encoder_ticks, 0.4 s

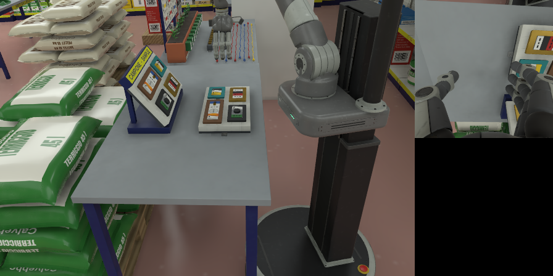R joints 79 43 10 73 -29 77 -166, 249 -634 175, 0 1 -100, 26 96 1, 110, tips 0 -68 176, 30 65 178, 0 66 178, -30 65 178. Torso joints 821. Base. Camera 567 1040 773, -10 -83 -55, -98 16 -7
2951,2537,2158,2877,1723,2924,162,110,0,-68,176,30,65,178,0,66,178,-30,65,178,821,0,0,2048

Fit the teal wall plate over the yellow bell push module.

2957,2563,2154,2831,1716,2941,142,110,0,-68,176,30,66,178,0,66,178,-30,66,179,821,0,0,2048
